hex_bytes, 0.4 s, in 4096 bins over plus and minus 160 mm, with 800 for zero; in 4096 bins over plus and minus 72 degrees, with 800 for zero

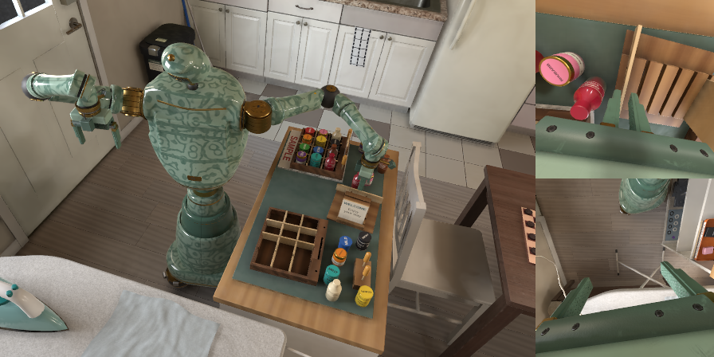R -497 812 956, 0 100 0, 99 0 -11, 110. L 449 1067 1063, -1 100 -2, -38 -2 -93, 14. Base. Camera 1149, 5 70 71, 100 -6 0

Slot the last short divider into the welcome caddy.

8008008008008008000007FF8018188077FA7FCDF4800800800
